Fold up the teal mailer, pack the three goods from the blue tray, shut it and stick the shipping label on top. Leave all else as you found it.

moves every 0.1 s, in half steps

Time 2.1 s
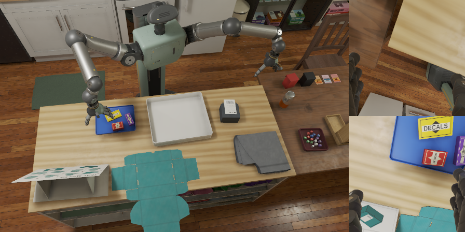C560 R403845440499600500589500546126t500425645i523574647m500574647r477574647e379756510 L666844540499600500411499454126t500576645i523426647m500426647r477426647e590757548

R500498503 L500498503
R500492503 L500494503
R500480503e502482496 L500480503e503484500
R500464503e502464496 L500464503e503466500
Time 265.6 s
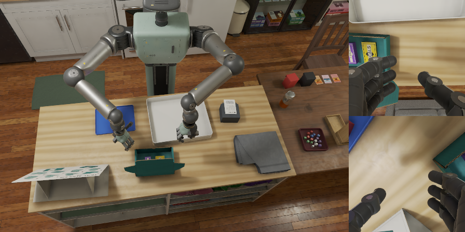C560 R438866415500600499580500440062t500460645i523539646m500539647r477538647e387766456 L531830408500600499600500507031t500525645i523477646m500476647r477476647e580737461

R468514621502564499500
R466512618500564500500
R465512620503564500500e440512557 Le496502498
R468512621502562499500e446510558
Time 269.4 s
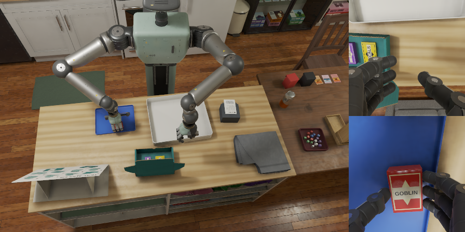C560 R422887453500600500527500404044t500468645i523530647m500530647r477530647e363779479 L531830408500600499600500507031t500525645i523477646m500476647r477476647e579738461

Ri500496499
Rt500510498i500495499m500494499r500495499
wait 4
R502494503
R502474503e502484496
R501452502
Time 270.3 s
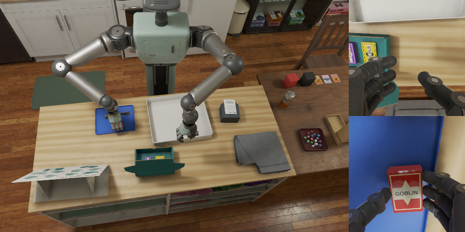C560 R422884453500600500527500404044t500469645i523530647m500530647r477530647e363778479 L531830408500600499600500507031t500525645i523477646m500476647r477476647e579738461

R501442502
R502446503
R501466502
hold
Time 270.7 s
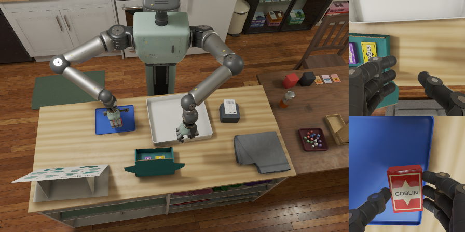C560 R422875453500600500527500404044t500469645i523530647m500530647r477530647e361773481 L531830408500600499600500507031t500525645i523477646m500476647r477476647e579738461

R501498502
hold
R505496497501494502500
R521488453500472500500
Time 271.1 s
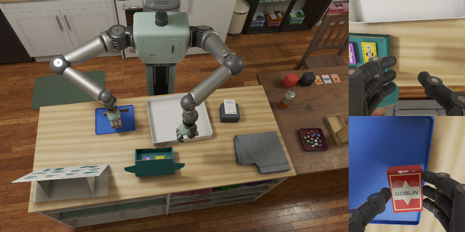C560 R423875451500600500532501405043t500469645i523530647m500529647r477530647e362773480 L531830408500600499600500507031t500525645i523477646m500476647r477476647e579738461

R538480405500450500500
R548476380500440500500e566482421
R548476380498438501500e573476423
R545478384498440501500e576480431 Le496504498
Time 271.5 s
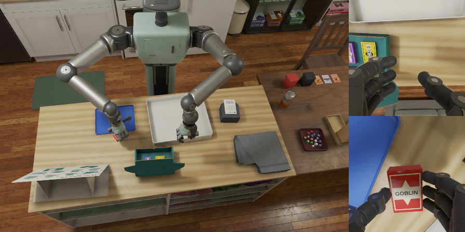C560 R432870425500600501570501428043t500469645i523530647m500529647r477530647e375770465 L531831408500600499600500507031t500525645i523477646m500476647r477476647e579738461

R544476386497440500500e579484434
R544474383497436500500e588482437
R548478385498436501500e604484439
R557480391498440501500e614488443
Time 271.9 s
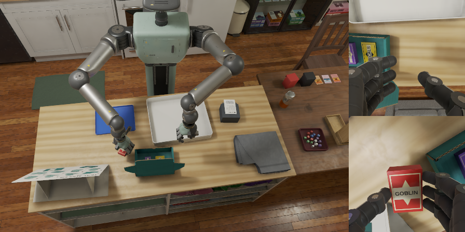C560 R442866400500600500595500468043t500469645i523530647m500529647r477530647e394766452 L531830408500600499600500507031t500525645i523477646m500476647r477476647e580738461

R574480404497446500500e623492452
R597486443497460500500e620498462
R618494480498472501500e614504471
R626500504498480501500
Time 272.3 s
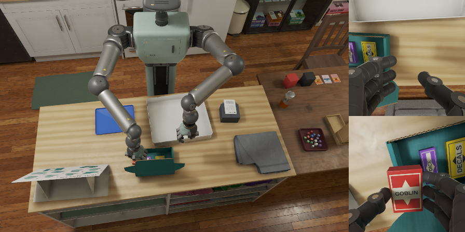C560 R465864389500600500600500495043t500469645i523530647m500529647r477530647e419764443 L531831408500600499600500507031t500525645i523477646m500476647r477476647e580737461

R629504512500482500500
R631498508499484498500
R619508509500486500500
R586536507498490501500
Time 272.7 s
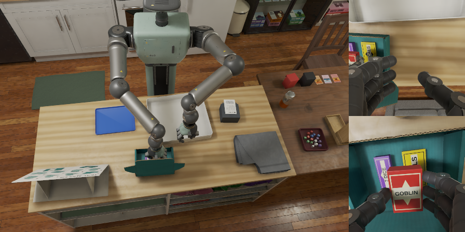C560 R492866390500600501600500507043t500469645i523530647m500530647r477530647e443768443 L531830408500600499600500507031t500525645i523477646m500476647r477476647e580738461

R546562506
R513572505499498498500
R498568501
R494552502
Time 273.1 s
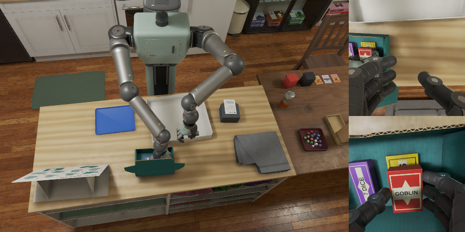C560 R495881390500600500600500508043t500469645i523530647m500529647r477530647e454778445 L531830408500600499600500507031t500525645i523477646m500476647r477476647e580738461

R496538505t500507498i500496499m500496499r500496499
R498518504t500502500i500499500m500499500r500499500
R500502503t500499500i500501500m500501500r500501500
hold
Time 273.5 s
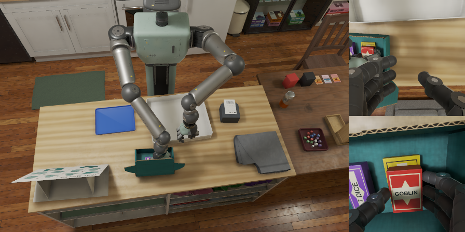C560 R496885390500600500600500508046t500467645i523530647m500530647r477530647e456782446 L531830408500600499600500507031t500525645i523477646m500476647r477476647e580738461

Ri500501500m500501500r500501500
Rt500499500i500502500m500501500r500501500
Rt500497500i500503500m500503500r500503500
Rt500494500i500505500m500506500r500506500
Rm500505500r500505500
Rt500497500
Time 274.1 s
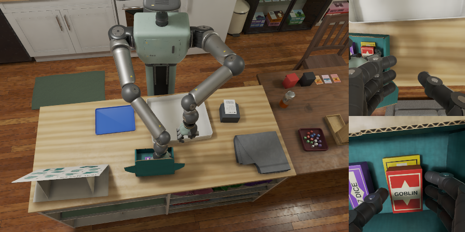C560 R496885390500600500600500508055t500462645i523535647m500535647r477535647e456782446 L531830408500600499600500507031t500525645i523477646m500476647r477476647e580738461

hold
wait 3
R496492505
R496458505
R498422504e480446489
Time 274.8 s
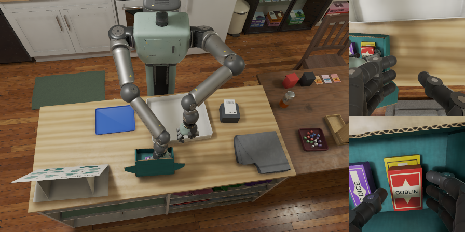C560 R495882390500600500600500508057t500462645i523536647m500536647r477536647e454780445 L531830408500600499600500507031t500525645i523477646m500476647r477476647e580738461

R498406504
R497414507
R498446504
hold
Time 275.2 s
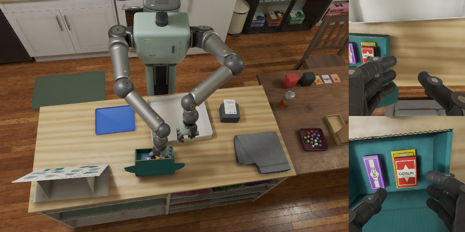C560 R495865390500600499600500508057t500462645i523536647m500536647r477536647e449768443 L531830408500600499600500507031t500525645i523477646m500476647r477476647e580738461

hold
hold
hold
hold
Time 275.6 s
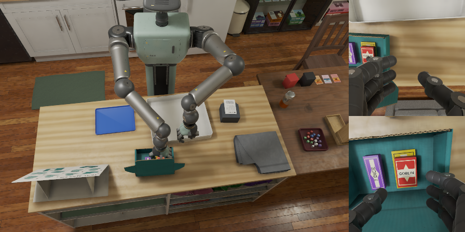C560 R495865390500600500600500508057t500462645i523536647m500536647r477536647e449768444 L531830408500600499600500507031t500525645i523477646m500476647r477476647e580738461

R497498507
R495498506
hold
hold
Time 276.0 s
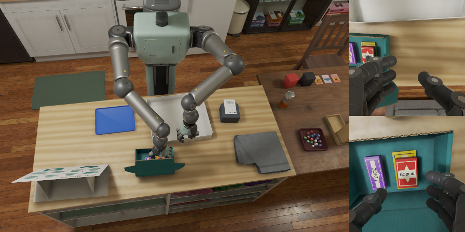C560 R495865390500600500600500508057t500462645i523536647m500536647r477536647e448768443 L531830408500600499600500507031t500525645i523477646m500476647r477476647e580738461

hold
R469476522t500504500i500496500m500496500r500496500
R437454540t500507500i500493500m500493500r500493500
R422446546500502500500t500510500i500490500m500490500r500490500e397442500
